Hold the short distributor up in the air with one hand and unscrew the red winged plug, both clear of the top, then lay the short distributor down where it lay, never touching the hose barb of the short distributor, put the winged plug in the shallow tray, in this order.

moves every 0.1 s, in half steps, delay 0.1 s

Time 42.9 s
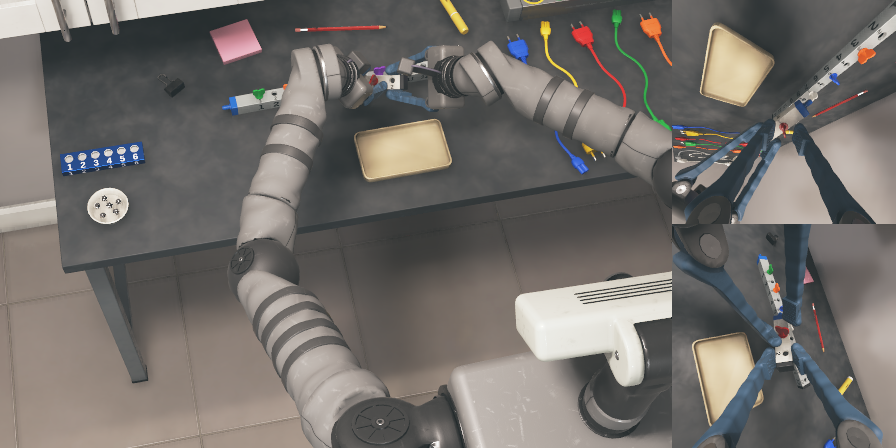C562 R531898532449574544497447585024e632841455 L521896531536579550442476578028e481846417

L499500498547602567500
L500500500547602565500e492486502
L500500500545604566500e495486504
L498500501547602565500
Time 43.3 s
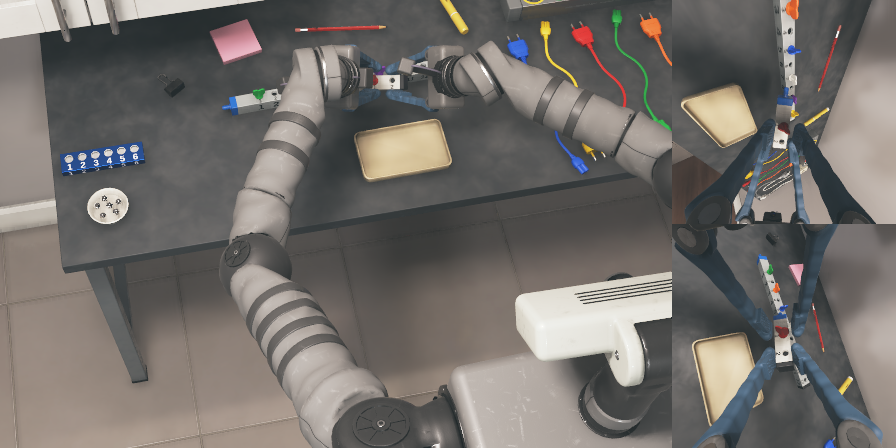C562 R531898532449574544497447585024e632841455 L521895531536578551502445584028e479843417

L500500500547602567500
L502502499547602567500
L502502501547604567500
L502502501547604567500
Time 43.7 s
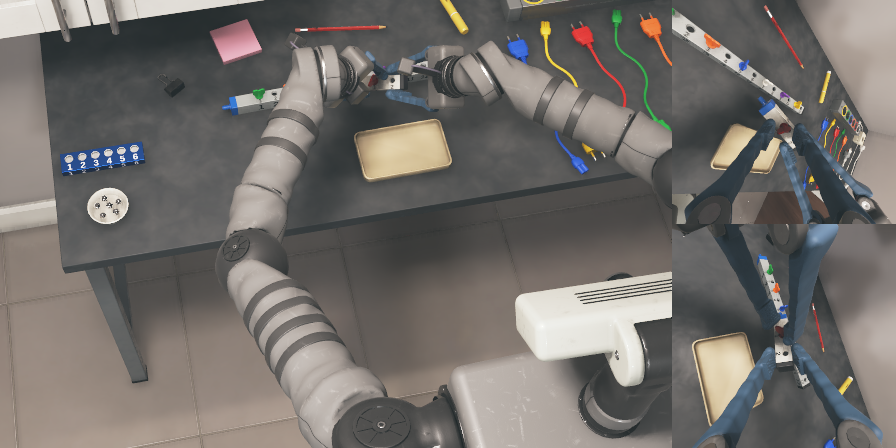C562 R531898532449574544497447585024e632841455 L521896531536579551567441545028e478840417

L501504502547602565488
L501504502547602565500
L501502502537584554472
L501502502523552535500
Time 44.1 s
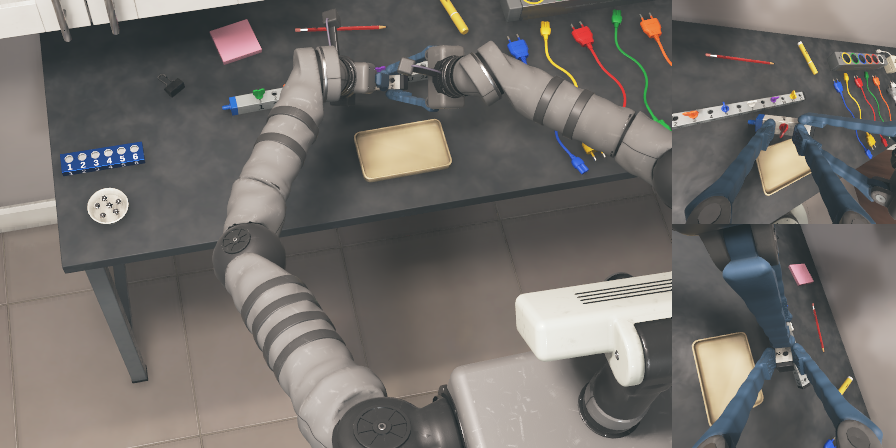C562 R531898532449574544497447585024e632841455 L522896532536578551593476471028e477838418

hold
hold
hold
hold
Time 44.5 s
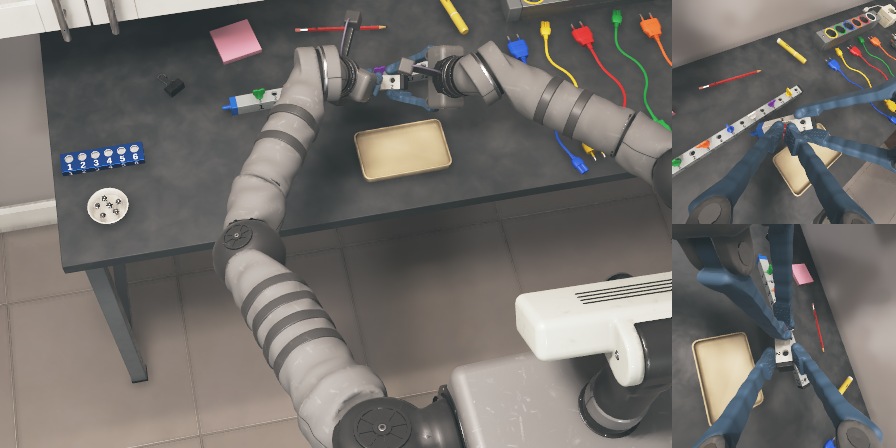C562 R531898532449574544497447585024e632841455 L522896532536579550586494449001e477837419

L500500500492482488500
L500500500477450465500
L500500500463420446500
L500500500456404438500
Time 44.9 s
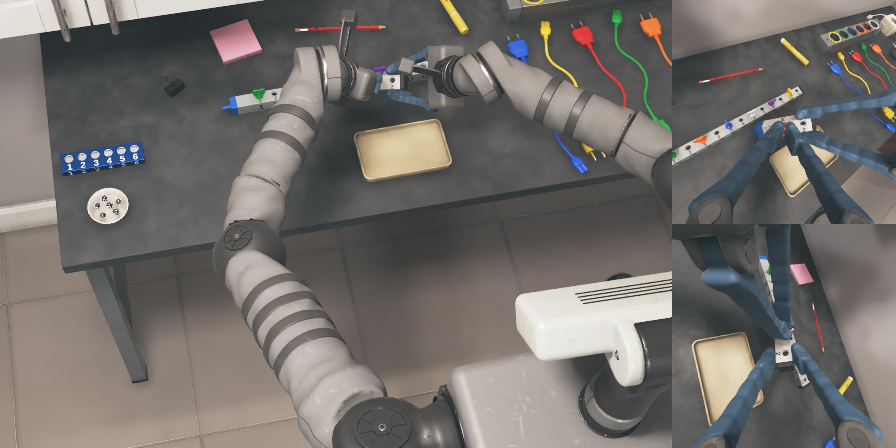C562 R531898532449574544497447585024e632841455 L522896532536579550590485459001e477837419

L500500500453398435500
L500500500453398435500
L500498500453398433500
L500498500453398433500
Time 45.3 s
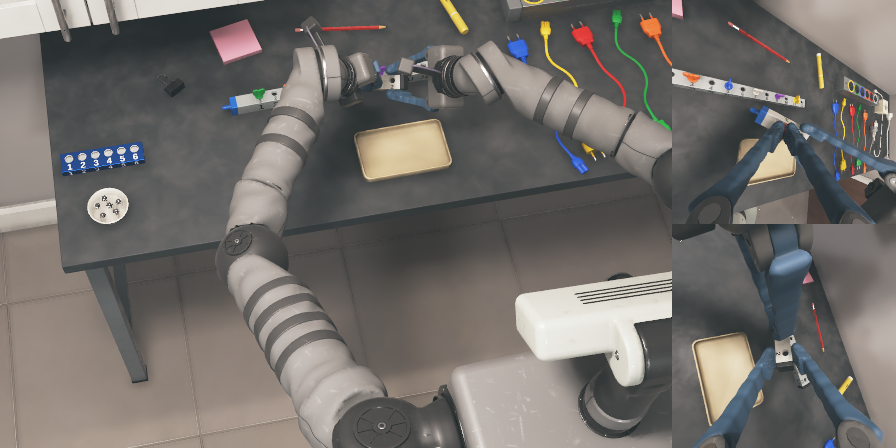C562 R531898532449574544497447585024e632841455 L522896532536579550587452514001e478839418

L499498498453396433500
L499498498453396433500e511522495
L500498500453398433500
L500500500453398433500
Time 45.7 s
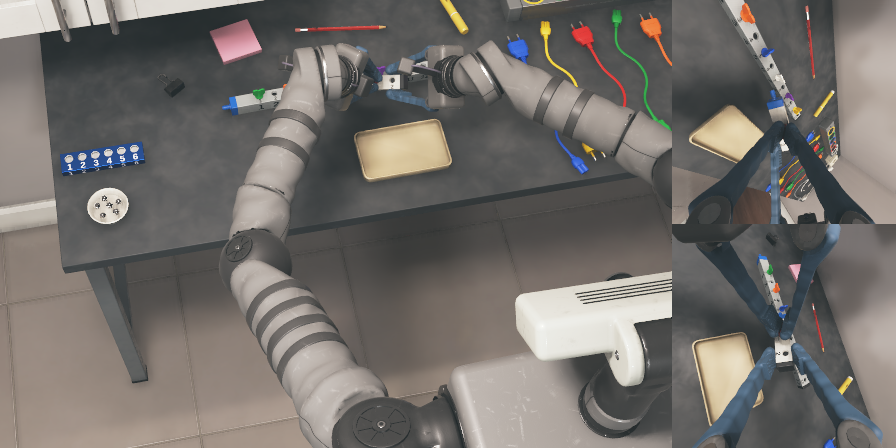C562 R531898532449574544497447585024e632841455 L522896532536579550536439570001e479842418

L500500500453398433500
L499498498453398433500
L499498498453398433500
L500498500453398433500
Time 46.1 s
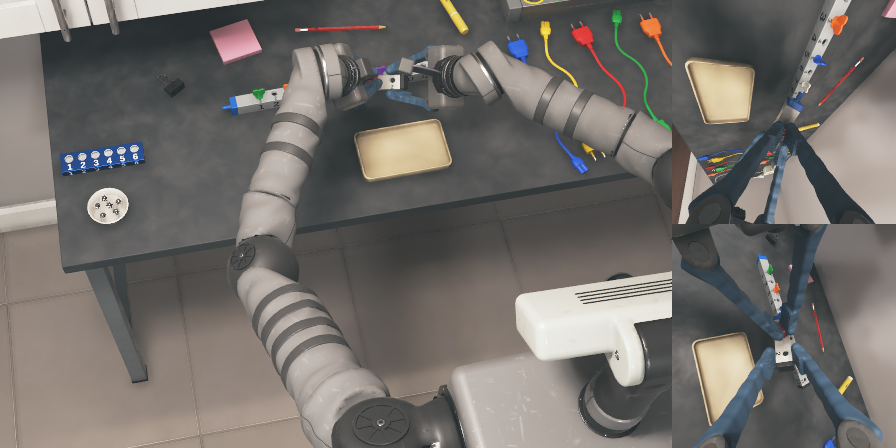C562 R531898532449574544497447585024e632841455 L522896532536579550457466584001e482846417

L500498500462416444500
L500498500478448467500
hold
hold
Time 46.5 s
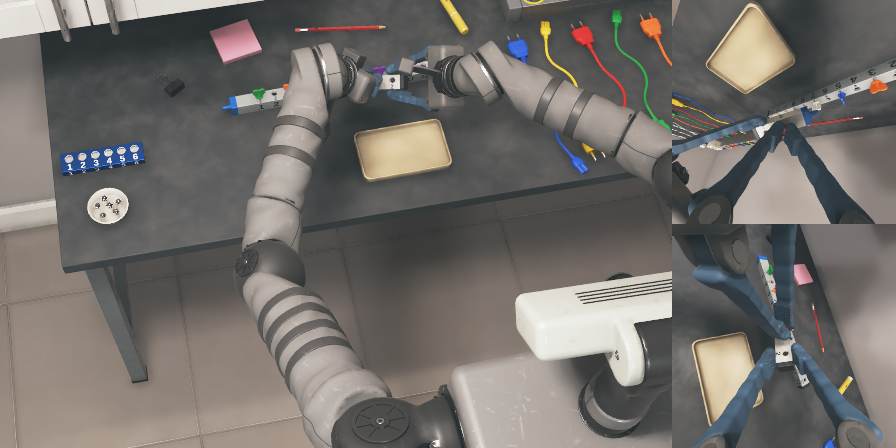C562 R531898532449574544497447585024e632841455 L522896532536579550415504553001e484848417

hold
hold
L500498500500500500522
hold
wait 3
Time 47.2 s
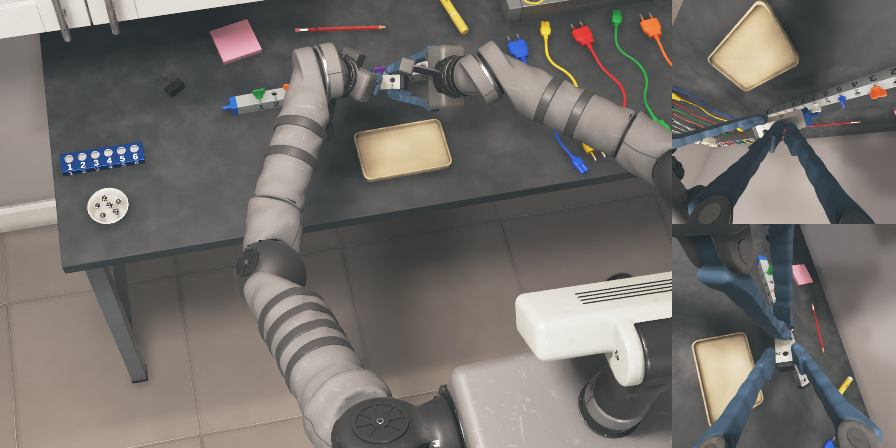C562 R531898532449574544497447585024e632841455 L522896532535579550414506551001e484848417

L499502498
L499502498503506503500
L499500498516534520500
L497498497532566543500
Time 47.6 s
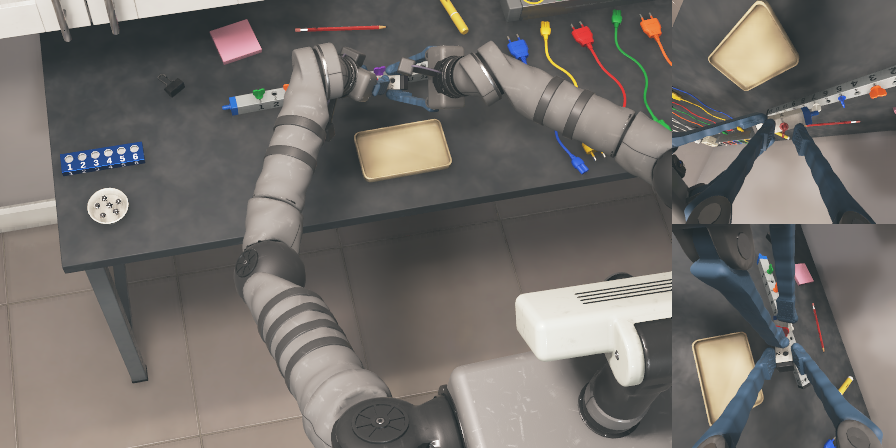C562 R531898532449574544497447585024e632841455 L522896532535579550415506552028e484848417

L498496499541590559500
L499496498544600564500
L500498500547602565500
L499500498547602565500
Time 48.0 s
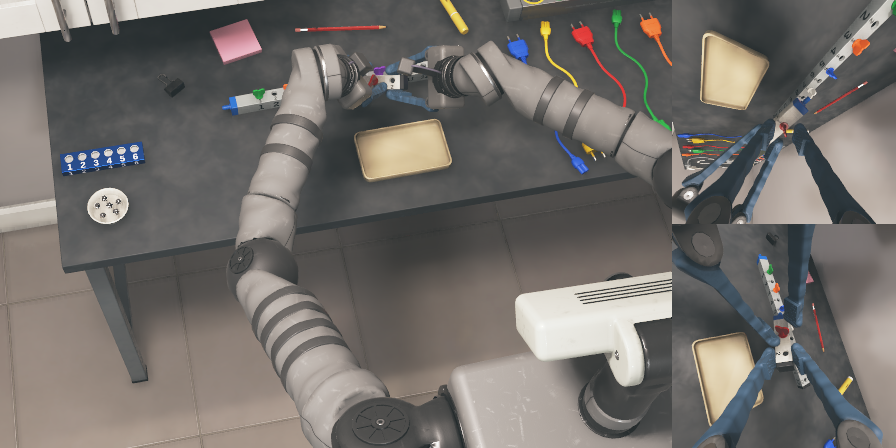C562 R531898532449574544497447585024e632841455 L521895531536579550449471581028e481846417

L500500500547604567500
L502500499547604567500
L500500500547602567500
L498500501547602565500
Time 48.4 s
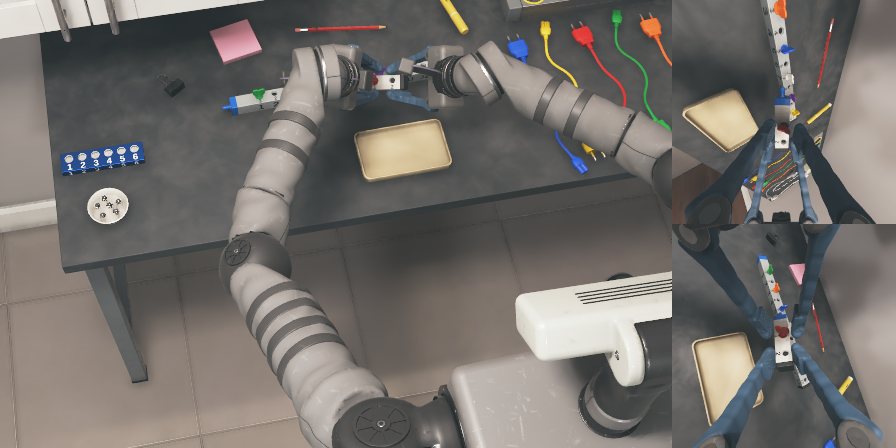C562 R531898532449574544497447585024e632841455 L522895531536579550520441578028e479842417

L500500500547602565500
L500502500547602565500
L502502501547602567500
L502504501547602567488
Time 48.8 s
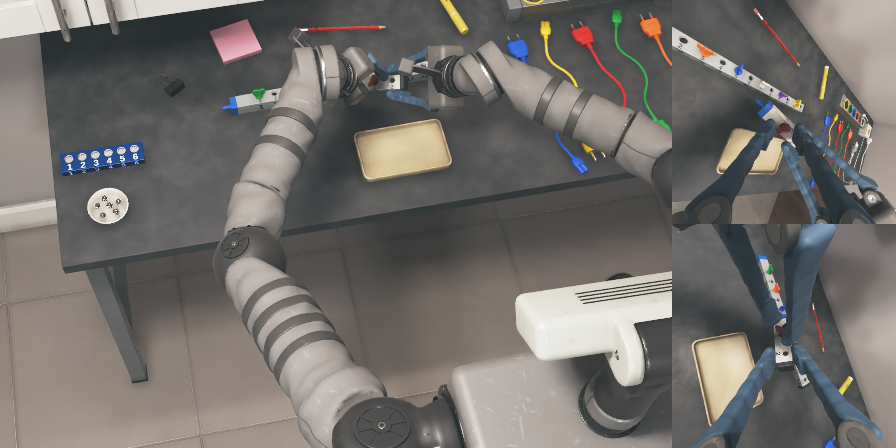C562 R531898532449574544497447585024e632841455 L521895531536578551573443537028e477839418

L501502504547602567500
L501504502544598562472
L501504502530570545500
hold
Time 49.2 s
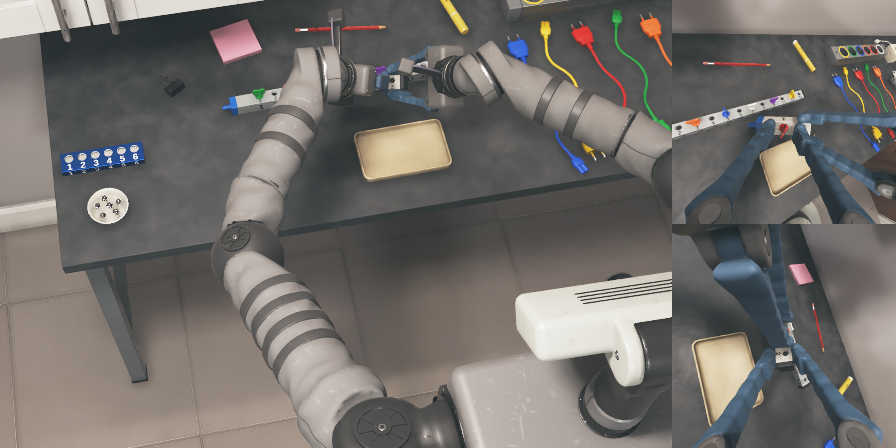C562 R531898532449574544497447585024e632841455 L522896532536578551591481464028e477837418

hold
hold
hold
L500500500499494496500
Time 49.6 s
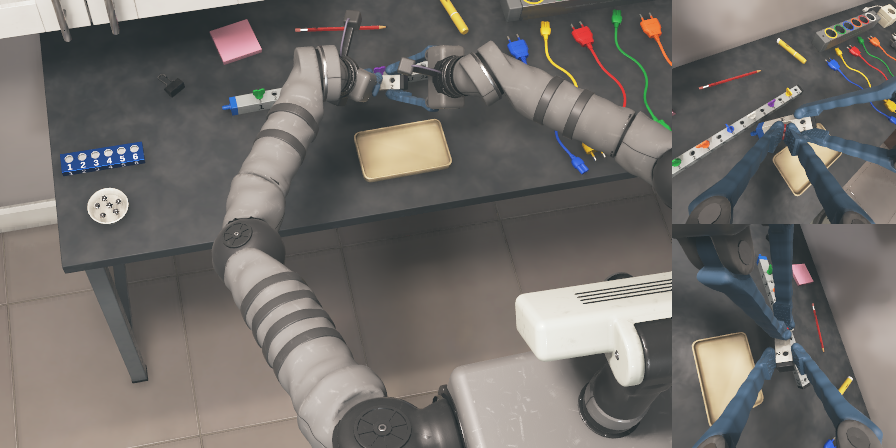C562 R531898532449574544497447585024e632841455 L522896532536579550586494449001e477836419

L500500500485466477500
L500500500470434457500
L500498500457410442500e507518496
L500498500453400435500
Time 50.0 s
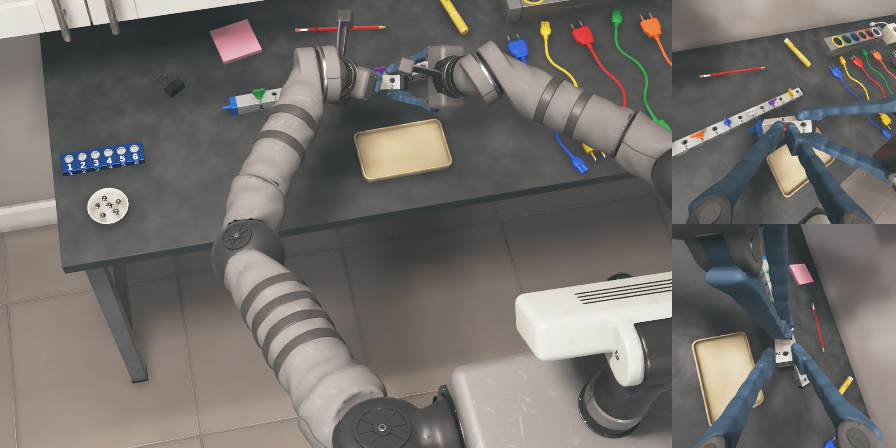C562 R531898532449574544497447585024e632841455 L522896532536579550592480465001e477837419

L500498500453398435500
L500500500453398433500
L500498500453398435500
L499500498453398433500
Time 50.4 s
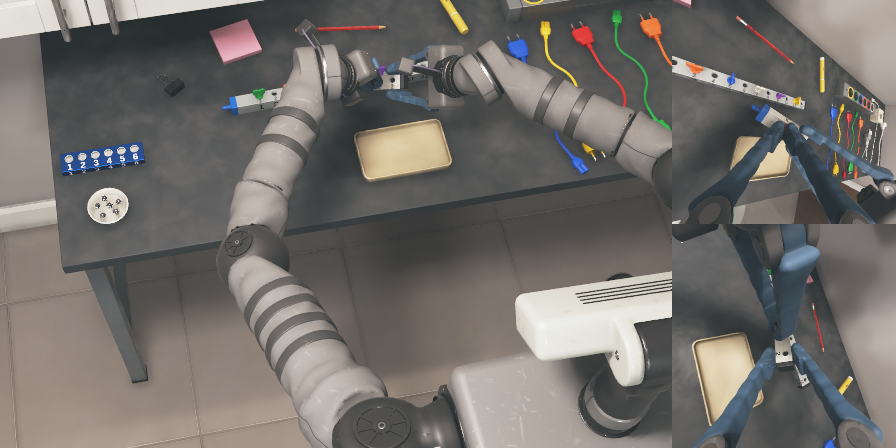C562 R531898532449574544497447585024e632841455 L522896532536579550578445530001e479840418

L499498498453396433500
L499498498453396433500
L500498500453398433500
L500498500453398433500
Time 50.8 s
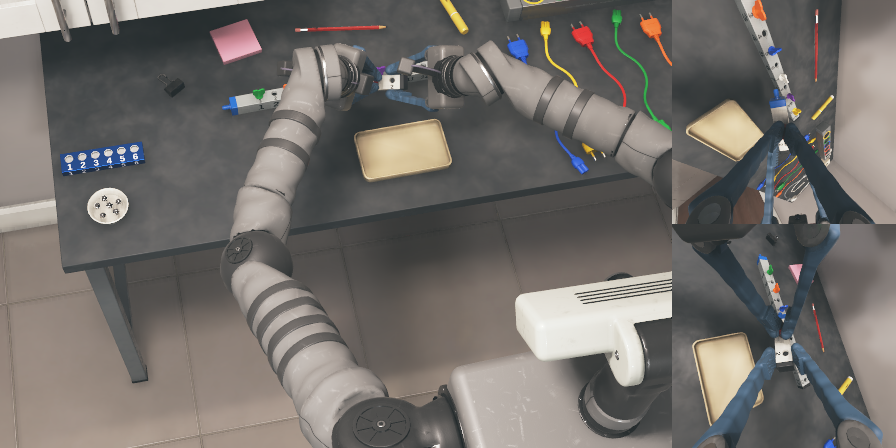C562 R531898532449574544497447585024e632841455 L522896532536579550519441579001e480843417

L500498500453398433500
L499498498453398433500
L499498498455398432500
L499498498456404438500
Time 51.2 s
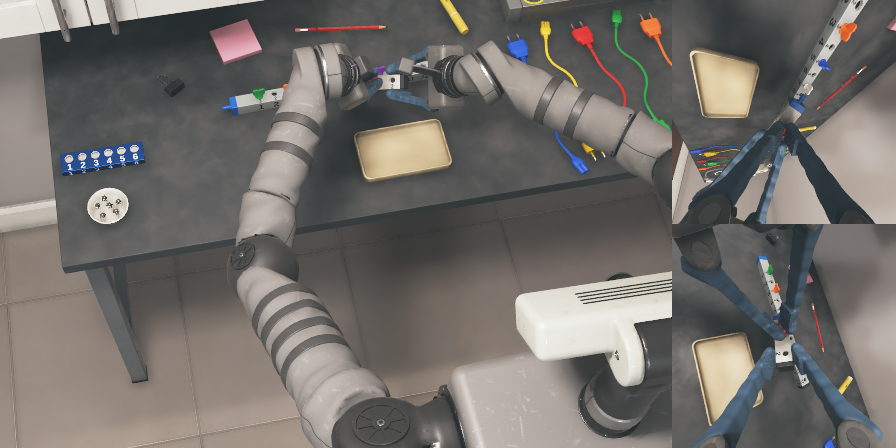C562 R531898532449574544497447585024e632841455 L522896532536579550449472581001e482845417

L500498500470432455500
L500498500484464475500
hold
hold
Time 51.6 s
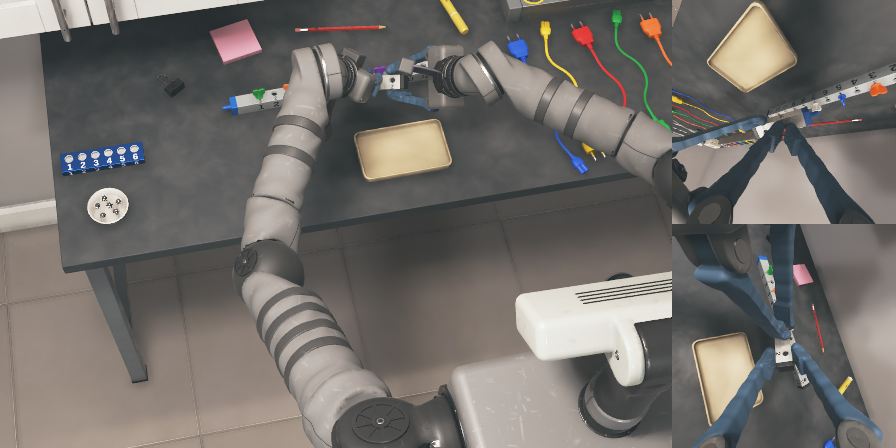C562 R531898532449574544496447585024e632841455 L522896532536579550415506552001e483848417

hold
hold
L500498500500500500522
hold
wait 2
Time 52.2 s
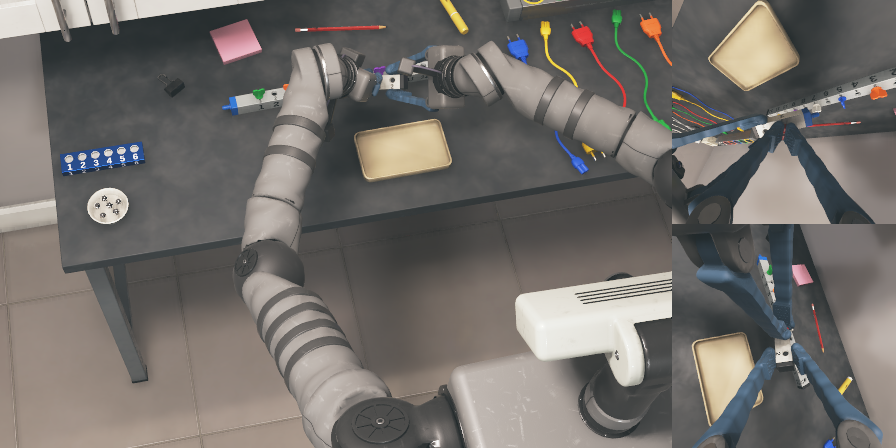C562 R531898532449574544497447585024e632841455 L522896532536579550414507551007e484848417

hold
hold
L499500498510518512500
L497498497524552532500
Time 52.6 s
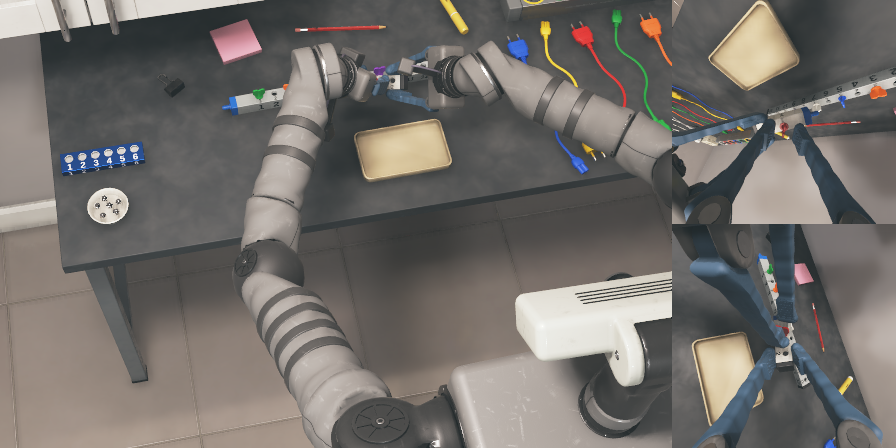C562 R531898532449574544497447585024e632841455 L522896532536579550414507551028e483848417

L497496497536582552500
L499496498544596562500
L500498500547600565500
L499500498547602567500
